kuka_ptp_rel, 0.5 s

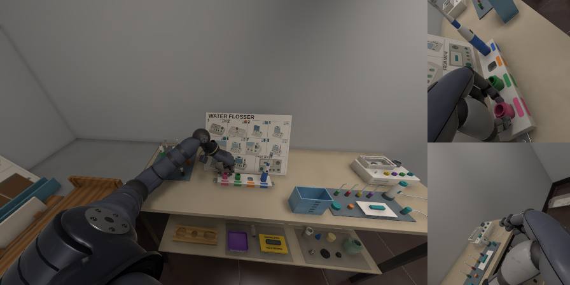R joints -36 32 77 129 99 -57 54, 339 -471 290, 71 67 -21, 69 -72 3, 96, tips 15 -12 123, 21 106 124, 4 106 125, -13 107 122, -28 104 102. L joints 28 44 -15 99 73 -83 -36, 526 273 51, 1 -1 -100, -53 84 -1, 10, tips 15 -29 124, 16 -63 126, 7 -45 63, -10 -43 56, -22 -42 51. Torso joints 640. Base. Head 36 36. Camera 122 51 567, 66 47 -59, 58 -81 0

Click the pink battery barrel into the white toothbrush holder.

R: PTP_REL {A1 0.01, A2 0.00, A3 -0.06, A4 -0.01, A5 -0.04, A6 0.02, A7 -0.01}
L: PTP_REL {A1 0.01, A2 -0.01, A3 -0.04, A4 -0.06, A5 0.00, A6 0.03, A7 -0.03}
L: GRIP(24.6)
L: SET_thumb({thumb_x -0.2, thumb_y 9.8, thumb_z 0.3})
L: SET_index({index_x -0.5, index_y -9.9, index_z 0.4})
L: SET_middle({middle_x 0.0, middle_y 0.5, middle_z 5.7})
L: SET_ring({ring_x 0.1, ring_y 0.8, ring_z 3.8})
L: SET_little({little_x -0.4, little_y 0.6, little_z 2.4})
